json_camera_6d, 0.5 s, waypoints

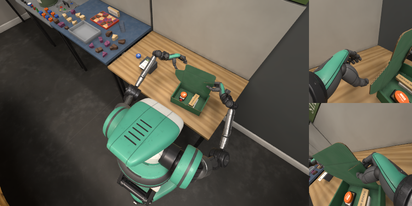R 385 -125 1121, -75 -24 62, 54 -77 35, 2, tips 14 38 123, 21 55 125, 4 55 123, -13 55 121, -29 55 109. L 209 -287 1215, 55 66 51, -75 66 -4, 68, tips 15 -6 124, 21 -88 126, 4 -88 125, -12 -89 122, -27 -91 109. Base. Camera 1124, -4 -48 -88
{"right": {"position": [0.385, -0.125, 1.121], "rotation": [-0.390, -0.592, -0.706, 0.537, -0.768, 0.348], "gripper": 0.002, "thumb": [0.014, 0.038, 0.123], "index": [0.021, 0.055, 0.125], "middle": [0.004, 0.055, 0.123], "ring": [-0.013, 0.055, 0.121], "little": [-0.029, 0.055, 0.109]}, "left": {"position": [0.209, -0.287, 1.215], "rotation": [0.363, 0.359, -0.860, -0.751, 0.658, -0.042], "gripper": 0.068, "thumb": [0.015, -0.006, 0.124], "index": [0.021, -0.088, 0.126], "middle": [0.004, -0.088, 0.125], "ring": [-0.012, -0.089, 0.122], "little": [-0.027, -0.091, 0.109]}, "base": [0.000, 0.000, 0.000]}

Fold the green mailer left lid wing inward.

{"right": {"position": [0.385, -0.122, 1.127], "rotation": [-0.370, -0.634, -0.679, 0.626, -0.710, 0.323], "gripper": 0.000, "thumb": [0.011, 0.059, 0.114], "index": [0.020, 0.041, 0.118], "middle": [0.005, 0.045, 0.117], "ring": [-0.012, 0.051, 0.119], "little": [-0.028, 0.054, 0.109]}, "left": {"position": [0.193, -0.246, 1.195], "rotation": [0.363, 0.359, -0.860, -0.751, 0.659, -0.042], "gripper": 0.068, "thumb": [0.015, -0.006, 0.124], "index": [0.021, -0.088, 0.126], "middle": [0.004, -0.088, 0.125], "ring": [-0.012, -0.089, 0.122], "little": [-0.027, -0.091, 0.109]}, "base": [0.000, 0.000, 0.000]}
